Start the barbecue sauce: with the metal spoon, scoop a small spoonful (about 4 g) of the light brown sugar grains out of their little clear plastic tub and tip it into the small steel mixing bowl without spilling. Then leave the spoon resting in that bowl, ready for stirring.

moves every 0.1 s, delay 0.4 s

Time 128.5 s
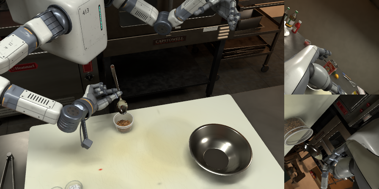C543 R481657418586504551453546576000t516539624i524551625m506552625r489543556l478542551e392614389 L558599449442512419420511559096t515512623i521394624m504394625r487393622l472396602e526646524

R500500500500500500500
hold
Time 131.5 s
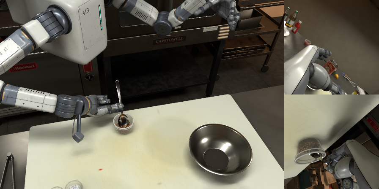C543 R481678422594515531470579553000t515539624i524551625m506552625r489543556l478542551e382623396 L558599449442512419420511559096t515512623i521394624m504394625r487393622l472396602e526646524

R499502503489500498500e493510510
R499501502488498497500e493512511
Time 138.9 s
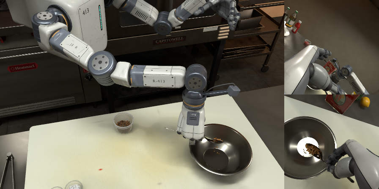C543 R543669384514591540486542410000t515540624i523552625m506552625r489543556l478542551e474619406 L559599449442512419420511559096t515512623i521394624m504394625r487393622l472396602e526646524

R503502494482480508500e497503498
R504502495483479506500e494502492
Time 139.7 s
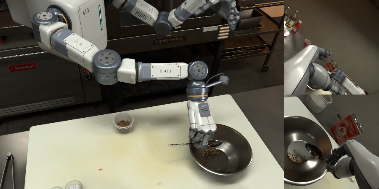C543 R544671377483598487536494407000t515540624i523552625m506552625r489543556l478542551e475620407 L559600449442512419420511559096t515512623i521394624m504394625r487393622l472396602e526646524

R503501497489484500500
R503501498491487500500
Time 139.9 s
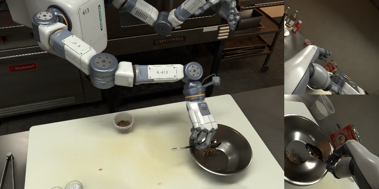C543 R545671376484595472551484415000t515540624i523552625m506552625r489543556l478542551e473621405 L559599449442512419420511559096t515512623i521394624m504394625r487393622l472396602e526646524

R502501499493490500500
R502501499495492500500e495497495
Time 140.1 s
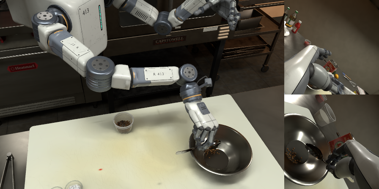C543 R546671375487590460563476426000t515540624i523552625m506552625r489543556l478542551e470622402 L559599449442512419420511559096t515512623i521394624m504394625r487393622l472396602e526646524

R501501499497495500500
hold
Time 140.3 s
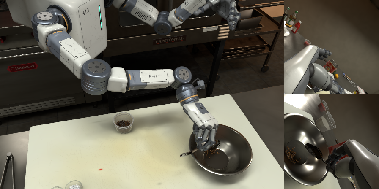C543 R547671373492586450572470437000t515540624i523552625m506552625r489543556l478542551e467623400 L558599449442512419420511559096t515512623i521394624m504394625r487393622l472396602e526646524

R500500500500499500500
R502500499501498501500
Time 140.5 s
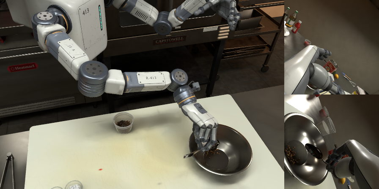C543 R548671373496583445576467445000t515540624i523552625m506552625r489543556l478542551e466623398 L559599449442512419420511559096t515512623i521394624m504394625r487393622l472396602e526646524

R504501497503497502500t500517493
R507502495504496505500
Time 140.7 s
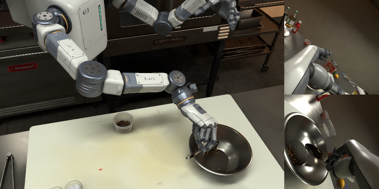C543 R548672373499582443579466449000t515540624i523552625m506552625r489543556l478542551e465622397 L558599449442512419420511559096t515512623i521394624m504394625r487393622l472396602e526646524

R509504494506495507500
R511504493507493508500
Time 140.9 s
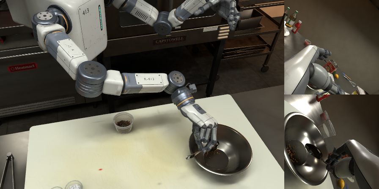C543 R548672373499582443579466449000t515540624i523552625m506552625r489543556l478542551e465622397 L559599449442512419420511559096t515512623i521394624m504394625r487393622l472396602e526646524

R512505492507492509500
R512505493506492509500
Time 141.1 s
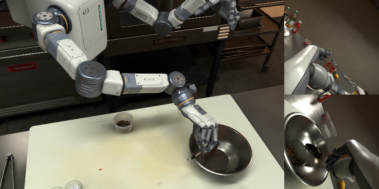C543 R549672372499583444581468451000t515540624i523552625m506552625r489543556l478542551e465622397 L558599449442512419420511559096t515512623i521394624m504394625r487393622l472396602e526646524

R511504494505493508500
R508503496503495506500
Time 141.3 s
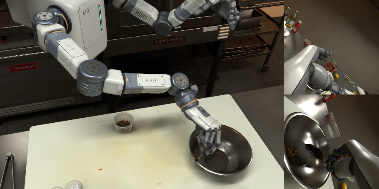C543 R551673371496585448584474452000t515540624i523552625m506552625r489543556l478542551e466621398 L558599449442512419420511559096t515512623i521394624m504394625r487393622l472396602e526646524

R505502497502497504500
hold
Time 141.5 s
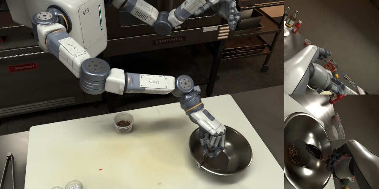C543 R553674369493588452588483456000t515540624i523552625m506552625r489543556l478542551e468621400 L558599449442512419420511559096t515512623i521394624m504394625r487393622l472396602e526646524

R501500499500499500500
hold
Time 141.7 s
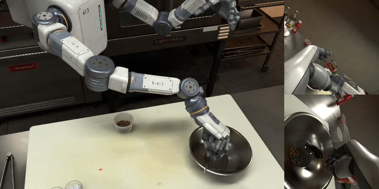C543 R555675368490589455591490460000t515540624i523552625m506552625r489543556l478542551e471621403 L559599449442512419420511559096t515512623i521394624m504394625r487393622l472396602e526646524

R500500500
hold
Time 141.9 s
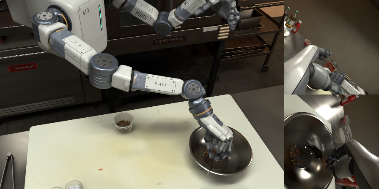C543 R557676368489589457592494462000t515540624i523552625m506552625r489543556l478542551e473621405 L559599449442512419420511559096t515512623i521394624m504394625r487393622l472396602e526646524

R500502500
R500504500
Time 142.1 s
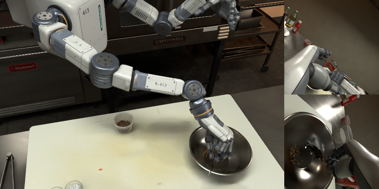C543 R557676367489589457593494463000t515540624i523552625m506552625r489543556l478542551e474621406 L559599449442512419420511559096t515512623i521394624m504394625r487393622l472396602e526646524

R500505500
R500505500
R500504500
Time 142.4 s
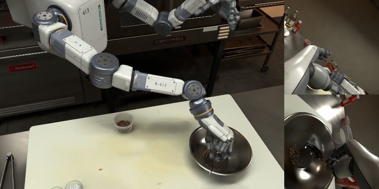C543 R557676367489589456593494463000t515540624i523552625m506552625r489543556l478542551e474621406 L559599449442512419420511559096t515512623i521394624m504394625r487393622l472396602e526646524

R500504500
R500504500
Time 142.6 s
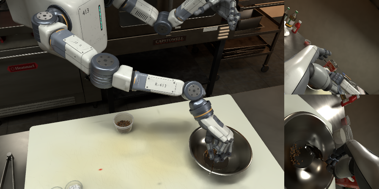C543 R557677367489589456593494463000t515540624i523552625m506552625r489543556l478542551e474621406 L558599449442512419420511559096t515512623i521394624m504394625r487393622l472396602e526646524

R500504500
R500504500
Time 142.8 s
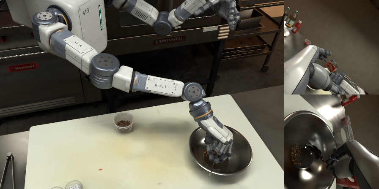C543 R557678367489589456593494463000t515540624i523552625m506552625r489543556l478542551e474622406 L558599449442512419420511559096t515512623i521394624m504394625r487393622l472396602e526646524

R500505500
R500505500
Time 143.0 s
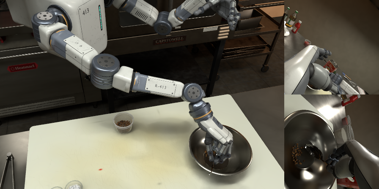C543 R557679367489589456593494463000t515540624i523552625m506552625r489543556l478542551e474622406 L558599449442512419420511559096t515512623i521394624m504394625r487393622l472396602e526646524

R500500500
Rt502518493i499492497
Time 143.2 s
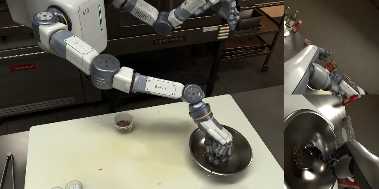C543 R557679367489589456593494463000t515540624i523552625m506552625r489543556l478542551e474623407 L558599449442512419420511559096t515512623i521394624m504394625r487393622l472396602e526646524

hold
hold
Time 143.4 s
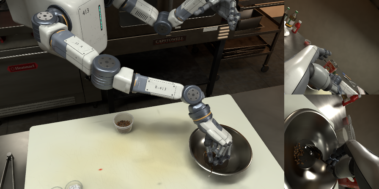C543 R557680367489589456593494463000t514540624i523552625m506552625r489543556l478542551e474623407 L558599449442512419420511559096t515512623i521394624m504394625r487393622l472396602e526646524

hold
hold
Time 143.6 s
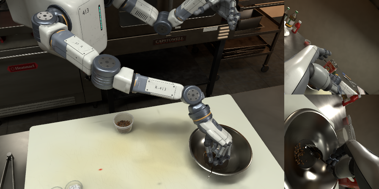C543 R557681367489589456593493463000t514540624i523552625m506552625r489543556l478542551e474623407 L558599449442512419420511559096t515512623i521394624m504394625r487393622l472396602e526646524

hold
Rt501510496i499496498m500496498
